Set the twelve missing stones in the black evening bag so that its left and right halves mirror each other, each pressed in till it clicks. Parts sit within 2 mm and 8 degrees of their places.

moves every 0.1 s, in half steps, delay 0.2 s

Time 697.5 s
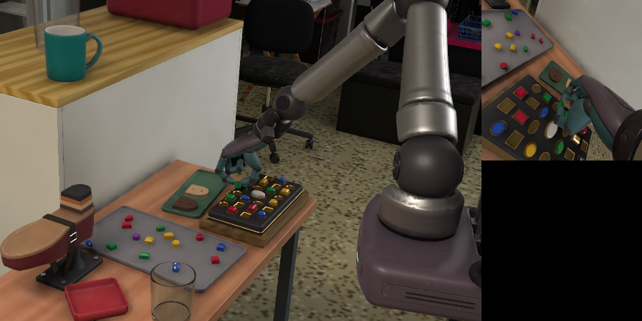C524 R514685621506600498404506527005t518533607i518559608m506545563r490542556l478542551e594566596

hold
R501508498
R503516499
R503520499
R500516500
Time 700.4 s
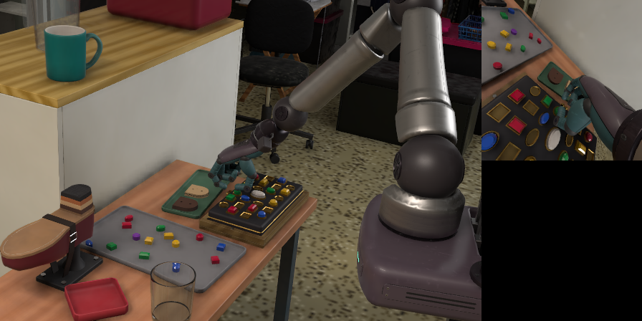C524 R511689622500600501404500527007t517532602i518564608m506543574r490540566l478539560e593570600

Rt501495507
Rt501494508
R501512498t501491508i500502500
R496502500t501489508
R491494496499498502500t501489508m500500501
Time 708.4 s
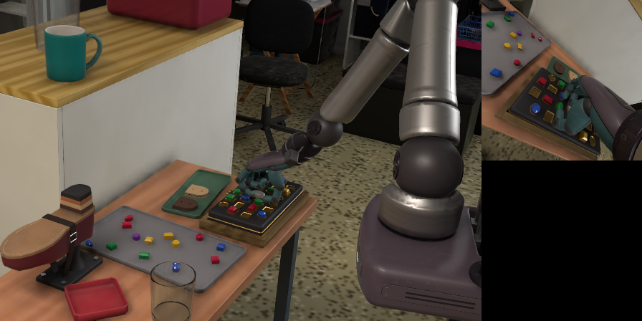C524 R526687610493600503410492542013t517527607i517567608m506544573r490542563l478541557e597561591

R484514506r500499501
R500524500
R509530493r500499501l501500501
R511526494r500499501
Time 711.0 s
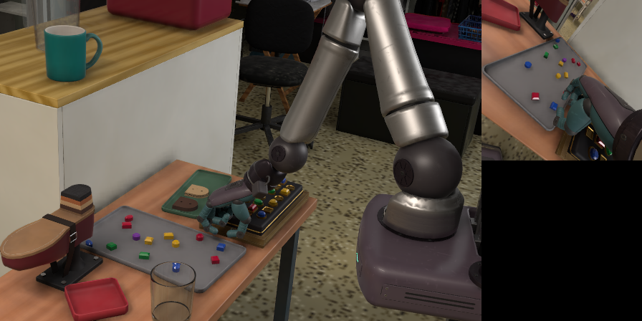C524 R508693576499600500403499525009t517530606i518564608m507544574r490540566l479540559e565559582

hold
R503514499
R501528498
R500532500
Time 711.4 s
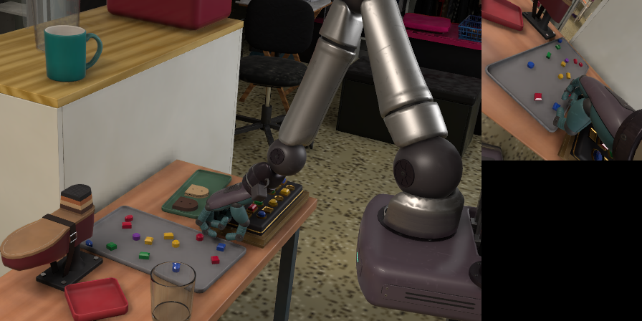C524 R507694575499600500403499525009t517530606i518564608m507544574r490540566l479540559e564561583

R500524500
R503512499
R503504499501502498500
hold
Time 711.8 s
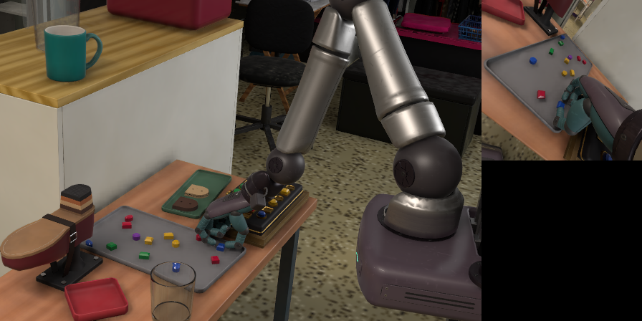C524 R507699575500600500403500525009t517530606i518564608m507544574r490540566l479540559e561564586

R502500501500500500500
hold
hold
hold
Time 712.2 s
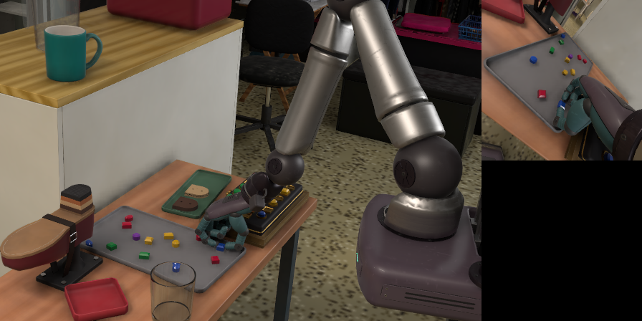C524 R507700575500600500403500525009t517530606i518564608m507544574r490540566l479540559e560565585

R501498498t500505500i501495500
hold
Ri501495500
Rt500499500i500499500
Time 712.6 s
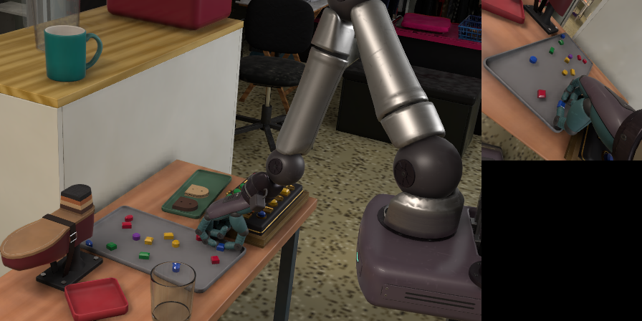C524 R507699575500600500403500525005t517533606i518562608m507544574r490540566l479540559e560565586

Rt500499499i500497499m500500499
Rt500501498i500496498m500500497r500501498l500500498
R502498501r500500497
R504484502500502500500t501505498i501496498m500500497l500500497
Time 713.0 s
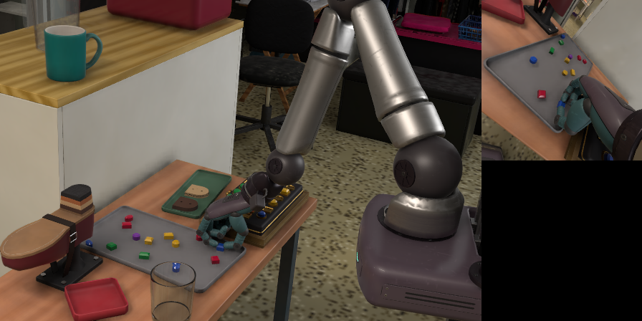C524 R507699575500600500403500525004t517533606i518559608m507544574r490540566l479540559e560565586

R506466507500506500500i501495498m500500497r500500497
R516442524501512503500t501506497i501494497m500500497r500500497l501501498
R529428543502516505500i501493497m500500497r500500497l501501498
R542430564502520505500e593450475
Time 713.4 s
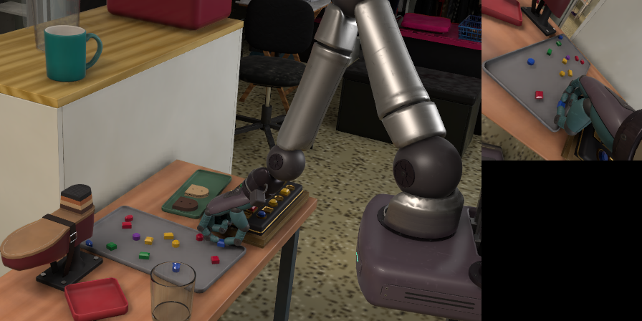C524 R508696576500600500404500527003t518533606i518559608m507544570r490540562l478540556e562563584

R549442578502520505500t500507497m500500497r500500497l500500498e595464486
R551460578500518504500
R544476569500514504500m500500497r499501498l500500498
R530498546501510503500
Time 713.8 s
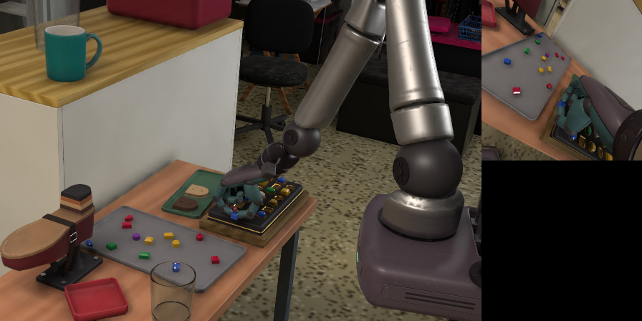C524 R515685588497600502407496538003t518533606i518559608m507544566r491540559l479541553e576554579

R515514522
R504520506m500501498r500501499l500501499
R500516500
hold
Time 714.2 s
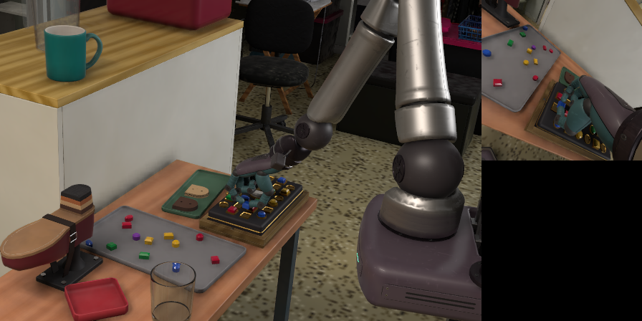C524 R519684595495600502410495543003t517533607i518559608m507544564r490541557l479541552e584554581

Rr500502499
hold
hold
R501506498
R501514498
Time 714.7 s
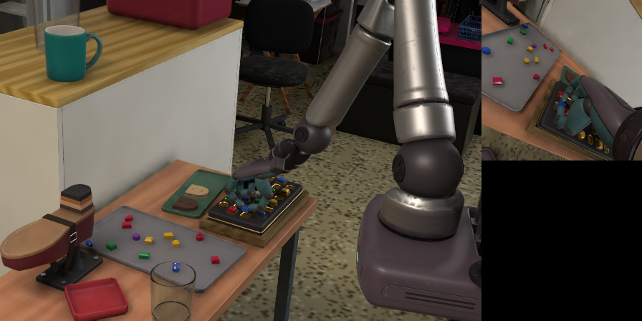C524 R519686595495600502410495543004t517533607i518559608m507545562r490543556l478542551e583555583

R503516499
R503514499
R503508499
R501504498
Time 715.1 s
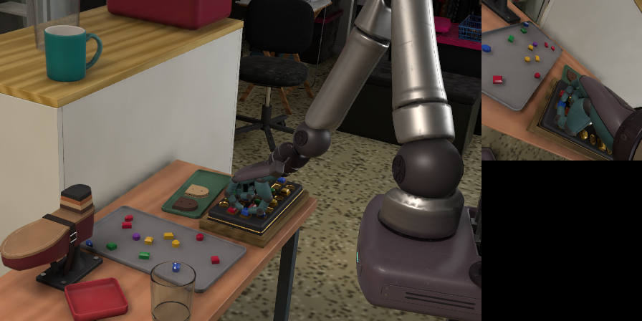C524 R519688595495600502410495543004t517533607i518559608m507545562r490543556l478542551e582556585

hold
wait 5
R501500498t501503498i501496498
Rt501500500i500499500
Rt500498500i500502500
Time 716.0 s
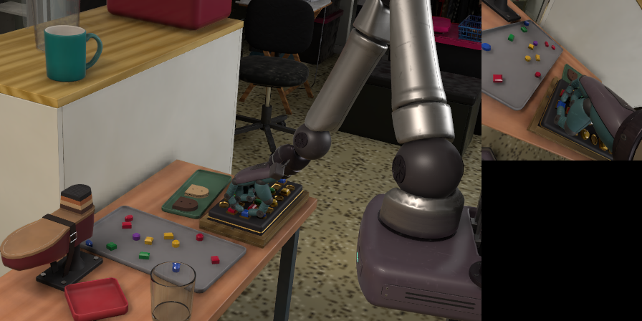C524 R519689595495600502410495543004t517533607i518559608m507545562r490543556l478542551e581557586

Rt499495502i499505500
Rt499497500
R500500500
Rt500500499
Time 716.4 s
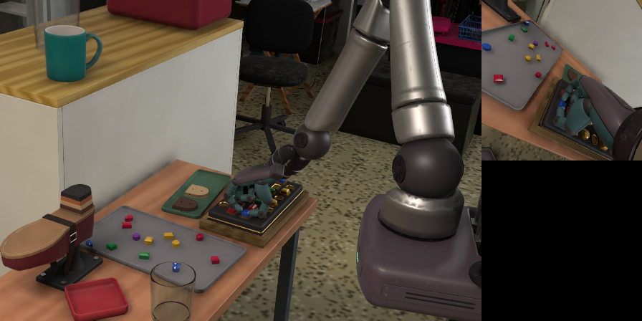C524 R519689595495600502410495543009t517530608i518562608m507545562r490543556l478542551e581557586

hold
R501494498501500503500
R501482498503500503500
R494478504503500508500i500502500m500500502r500499501l500499501
R480482511505500513500i500501500m500499506r500499502l500499504
R474496515505500513500i500500499m500498507r500498506l500499503
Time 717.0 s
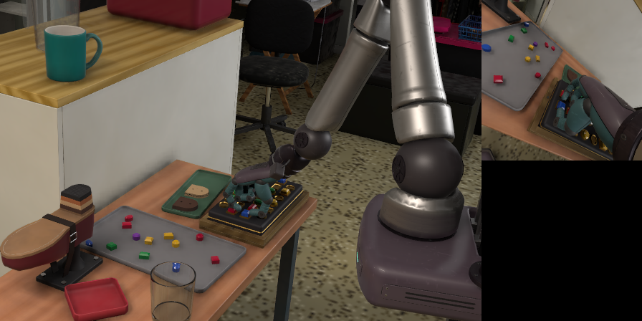C524 R519688595494600503410494543010t517529607i517564608m507545562r490543556l478542551e582557585

R481508509m500499507r500499504l501499505
R497520503m500500506r500497504l501499504
R508528497r500498503l501499504
R511528494r500499503l500500502
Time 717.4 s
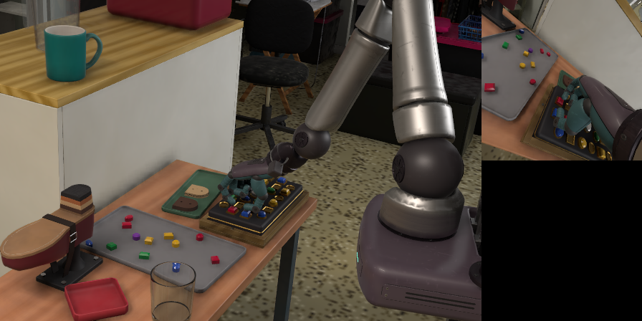C524 R515687597488599506411487543009t517529607i518564608m507543570r490541561l478540555e583558587

Rt501499502
Rl500500501
R503518499t501495505r500501501
Rt501494506
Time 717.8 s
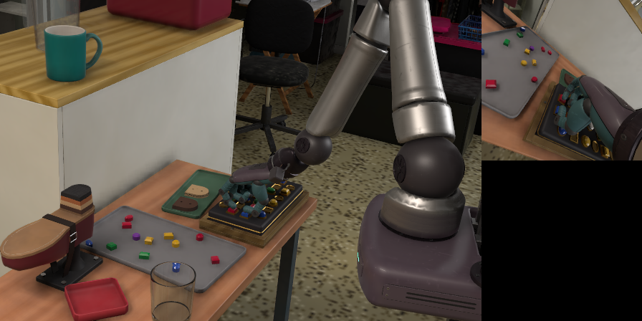C524 R516689596487599506411486543005t517534602i518564607m507543574r490539564l478539559e582560590

Rt501493507i500499501r500501501
R500512500t501496506i500500501
R497502503t501498504i500498499m500500499r500500499l500500499
R493494501500502500500t501501503i501495498m500500497r500500497l501500497
R487486499500508500500t501502502i501494498
R473484493498520499500t501504500m500500497r500500497l501501497
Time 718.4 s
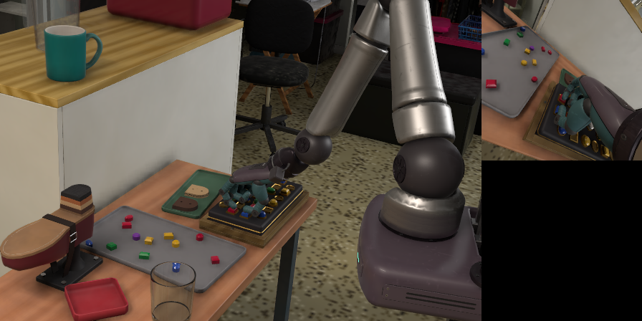C524 R516689597488599506410487543005t517534602i518564607m507543573r490540565l478539559e582560589

R453482482497534497500t500497502i499503502m499500502r500500502l500500502
R433486474498546495500l500500502e388476417
R420496468497554492500m500500502l500499502e376488408
R415506466496558494500i500501501m500500502r500500502l500500501
